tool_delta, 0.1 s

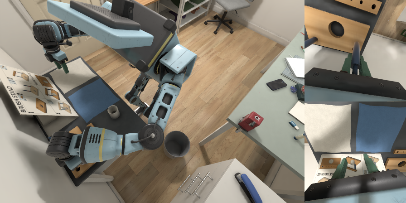R -497 624 560, -8 99 -13, 85 0 -53, 50. L -329 697 72, -16 97 -16, 72 1 -70, 21. Base. Camera 1567, 3 87 49, 100 -3 0

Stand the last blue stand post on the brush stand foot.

R500500500500500500500 L467498508500499500479 B500500500
